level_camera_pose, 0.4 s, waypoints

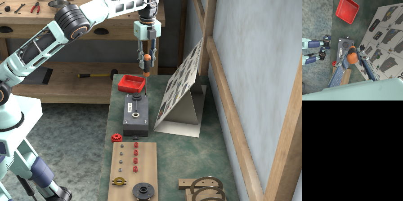R 3 812 1493, 0 100 0, 89 0 46, 32. Base. Camera 1051, 1 56 83, 100 -3 0
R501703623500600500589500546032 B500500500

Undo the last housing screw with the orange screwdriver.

R501703624500600500523500597000
